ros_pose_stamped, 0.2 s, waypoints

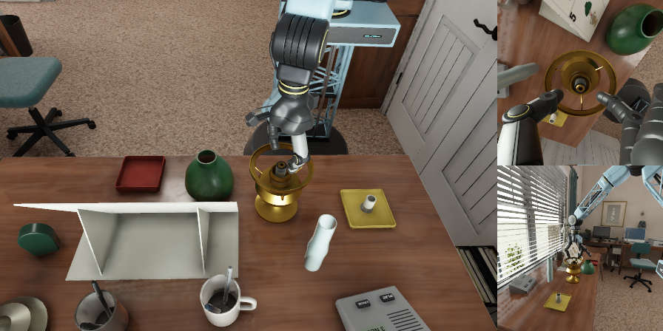R 723 -176 222, 1 -1 -100, -89 -46 0, 58, tips 0 -42 176, 30 124 157, 0 40 178, -30 125 157. Camera 1240 -246 754, -66 -2 -75, -4 100 1
pose: {position: {x: 0.7231, y: -0.1761, z: 0.2216}, orientation: {x: 0.855, y: -0.519, z: 0.006, w: 0.002}}
gripper: {position: 0.0584}
thumb: {thumb_x: 0.0000, thumb_y: -0.0421, thumb_z: 0.1759}
index: {index_x: 0.0303, index_y: 0.1243, index_z: 0.1572}
middle: {middle_x: 0.0000, middle_y: 0.0396, middle_z: 0.1782}
ring: {ring_x: -0.0303, ring_y: 0.1248, ring_z: 0.1566}

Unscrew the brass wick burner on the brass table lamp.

pose: {position: {x: 0.7236, y: -0.1774, z: 0.1994}, orientation: {x: 0.855, y: -0.519, z: 0.006, w: 0.002}}
gripper: {position: 0.0594}
thumb: {thumb_x: 0.0000, thumb_y: -0.0424, thumb_z: 0.1759}
index: {index_x: 0.0303, index_y: 0.1244, index_z: 0.1571}
middle: {middle_x: 0.0000, middle_y: 0.0398, middle_z: 0.1781}
ring: {ring_x: -0.0303, ring_y: 0.1248, ring_z: 0.1567}
